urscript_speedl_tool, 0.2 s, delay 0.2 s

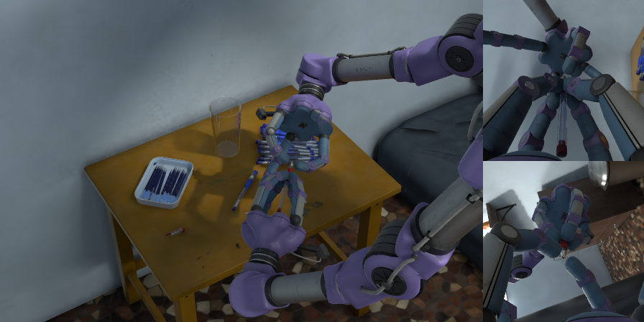R 74 1187 1269, -26 22 -94, 86 50 -12, 15, tips 0 -18 163, 146 0 157, 0 17 163, -146 0 157. L 64 1197 1230, 28 -24 93, 66 75 0, 3, tips 0 11 178, 10 0 179, 0 -12 178, -12 0 178. Camera 1420, -2 68 73, 100 3 0

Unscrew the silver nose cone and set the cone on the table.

speedl(in_tool([-0.003, 0.002, 0.004, 0.00, 0.00, 0.00]), a=5) # right
rq_move(236) # right
set_thumb([0.000, 0.000, 0.000]) # right
set_index([0.000, 0.000, 0.000]) # right
set_middle([0.000, 0.000, 0.000]) # right
set_ring([0.000, 0.000, 0.000]) # right
speedl(in_tool([0.000, 0.000, 0.000, 0.00, 0.00, 0.00]), a=5) # left
rq_move(255) # left
set_thumb([0.000, 0.000, 0.000]) # left
set_index([0.000, 0.000, 0.000]) # left
set_middle([0.000, 0.000, 0.000]) # left
set_ring([0.000, 0.000, 0.000]) # left
